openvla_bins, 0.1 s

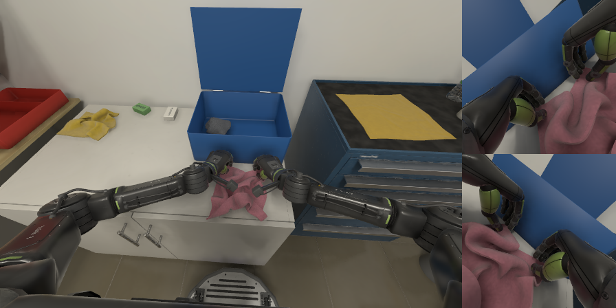R 104 68 682, -18 35 92, -24 -92 30, 10, tips 15 34 124, 21 59 125, 4 59 125, -12 60 122, -27 62 109. L -11 52 695, 21 36 91, -32 90 -28, 10, tips 15 -35 125, 21 -59 126, 4 -60 126, -13 -60 122, -28 -62 110. Base. Head 3 49. Camera 581, 0 -66 -75

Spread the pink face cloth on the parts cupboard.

128 128 128 128 128 128 27 128 128 128 128 128 128 128 128 128 128 128 128 128 128 128 128 128 128 128 128 128 27 128 128 128 128 128 128 128 128 128 128 128 128 128 128 128 128 128 128 128 128
